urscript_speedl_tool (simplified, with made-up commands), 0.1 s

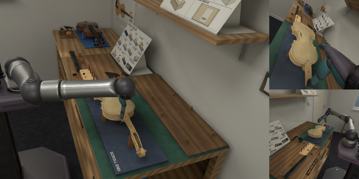R -1 630 886, 3 99 14, 6 -14 99, 96, tips 15 -36 106, 21 129 107, 4 130 108, -13 131 104, -31 125 83. Base. Camera 775, 4 52 86, 100 -8 0

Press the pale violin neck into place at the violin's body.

speedl(in_tool([0.008, 0.022, 0.017, 0.18, 0.07, -0.68]), a=5)
rq_move(0)
set_thumb([0.000, 0.000, 0.000])
set_index([0.000, 0.000, 0.000])
set_middle([0.000, 0.000, 0.000])
set_ring([0.000, 0.000, 0.000])
set_little([0.000, 0.000, 0.000])
set_base([0.000, 0.000, 0.00])
